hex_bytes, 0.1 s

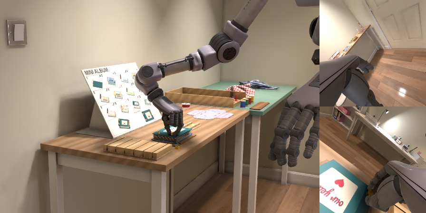R 54 389 1528, 5 100 -2, 89 -5 -45, 11, tips 15 31 125, 21 58 126, 5 56 126, -11 40 66, -27 38 59. L 241 200 665, 0 100 0, 88 0 48, 96, tips 15 12 123, 26 -105 124, 5 -106 125, -16 -106 122, -40 -102 103. Base. Camera 439, 0 19 98, 100 -1 0

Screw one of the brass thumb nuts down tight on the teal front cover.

8048008058047EB9EBFFF8068257EF7FE7E77F08007ED7F28008007F38008007F4800800800800800800000800800800800800800800800800800800800800800800800800800
